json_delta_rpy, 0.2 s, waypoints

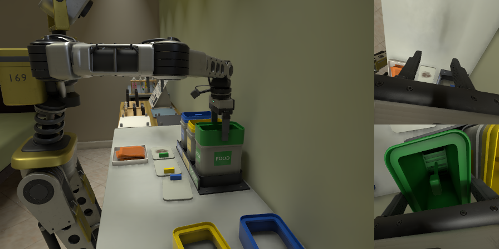R 531 -146 183, 0 0 -100, 6 100 0, 104. L 400 413 252, 0 0 -100, 100 -5 0, 58. Base. Camera 194 -959 457, 25 93 -27, 96 -26 0

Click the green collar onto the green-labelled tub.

{"right": {"rotation": {"roll": 0.0, "pitch": -0.1, "yaw": 0.0}, "grip": 0.86}, "left": {"position": {"x": -0.6, "y": 0.0, "z": -0.5}}}
